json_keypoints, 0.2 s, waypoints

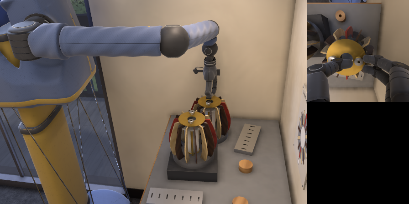R 768 159 230, 0 0 -100, 14 99 0, 24, tips 0 -24 158, 15 22 160, -15 24 161. Base. Camera 780 -1311 1071, -19 84 -51, 98 16 -10
{"arm": {"points": [767.3, 159.4, 350.4, 764.4, 137.7, 230.4, 770.8, 181.3, 230.4], "thumb": [0.0, -23.9, 157.8], "index": [15.2, 21.7, 160.0], "middle": [-15.2, 23.6, 161.1]}, "base": [0.0, 0.0, 0.000]}

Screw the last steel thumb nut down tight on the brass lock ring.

{"arm": {"points": [768.8, 160.2, 351.4, 775.4, 139.2, 231.3, 762.5, 181.9, 231.4], "thumb": [0.0, -24.1, 158.7], "index": [15.2, 23.5, 160.1], "middle": [-15.2, 23.9, 160.2]}}
